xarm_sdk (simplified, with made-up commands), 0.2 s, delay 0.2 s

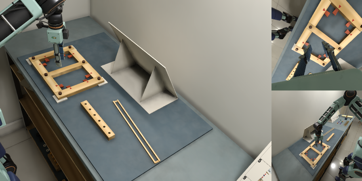R 452 197 130, 1 -1 -100, 64 77 0, 46. Base. Camera 11 -841 974, 50 54 -68, 79 -61 10
arm.set_servo_cartesian([452.3, 196.7, 129.7, -179.9, 1.0, 140.1])
arm.set_gripper_position(281)
base.move(0.0, 0.0, 0.0)

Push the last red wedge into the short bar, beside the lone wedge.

arm.set_servo_cartesian([453.8, 213.8, 139.5, -180.0, 0.2, 150.2])
